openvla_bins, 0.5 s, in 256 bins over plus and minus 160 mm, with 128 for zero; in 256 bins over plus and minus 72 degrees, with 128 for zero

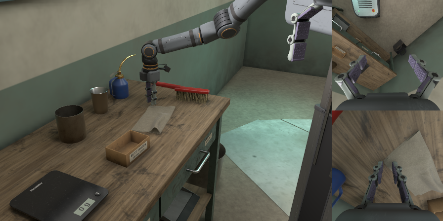R -67 -49 1365, 0 90 44, 56 37 -74, 24. L 224 -55 432, 1 90 44, 31 42 -85, 106. Camera 599, 0 -90 -44

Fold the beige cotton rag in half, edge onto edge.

132 130 96 128 116 122 39 128 128 128 128 128 128 255
